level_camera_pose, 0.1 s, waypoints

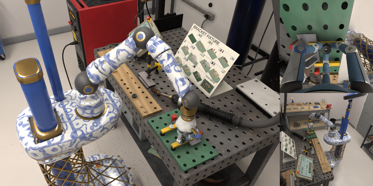R 208 958 757, 0 100 0, -100 -1 8, 27, tips 0 -21 146, 18 11 146, -21 10 147. Base. Camera 1031, 0 66 75, 100 0 0
R552739439500600500400499508027t500500500i500500500m500500500 B500500500

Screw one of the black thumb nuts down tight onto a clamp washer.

R552740439499600500403499475032t500496500i505502500m499502499
